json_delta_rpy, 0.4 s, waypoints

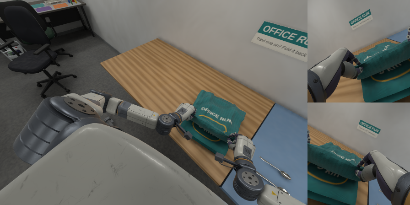R 489 -127 127, 52 25 -82, 85 -1 53, 0, tips 14 39 122, 16 57 125, 7 45 63, -10 43 56, -22 42 51. L 491 77 127, 51 -27 -82, -84 1 -54, 0, tips 17 -40 123, 16 -57 125, 7 -45 62, -10 -43 56, -22 -41 51. Base. Head 39 54. Camera 107 46 690, 46 37 -81, 63 -78 0

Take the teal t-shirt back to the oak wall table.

{"right": {"position": {"x": 57.2, "y": 5.5, "z": 107.3}, "rotation": {"roll": 0.2, "pitch": 18.2, "yaw": 0.1}, "thumb": {"thumb_x": 6.5, "thumb_y": 32.3, "thumb_z": -17.2}, "index": {"index_x": 7.4, "index_y": -35.1, "index_z": -20.0}, "middle": {"middle_x": 0.0, "middle_y": 0.1, "middle_z": 0.0}, "ring": {"ring_x": -0.5, "ring_y": -0.4, "ring_z": -0.5}, "little": {"little_x": 0.4, "little_y": 0.0, "little_z": 0.0}}, "left": {"position": {"x": 56.5, "y": 4.8, "z": 106.3}, "rotation": {"roll": 0.2, "pitch": 18.2, "yaw": 0.0}, "thumb": {"thumb_x": 3.0, "thumb_y": -33.4, "thumb_z": -18.3}, "index": {"index_x": 6.9, "index_y": 35.6, "index_z": -21.0}, "middle": {"middle_x": -0.1, "middle_y": 0.5, "middle_z": 0.9}, "ring": {"ring_x": 0.1, "ring_y": 0.4, "ring_z": -0.1}, "little": {"little_x": 0.4, "little_y": 0.0, "little_z": 0.0}}, "base": {"forward": 0.0, "left": 0.3, "turn_left": 0.0}}
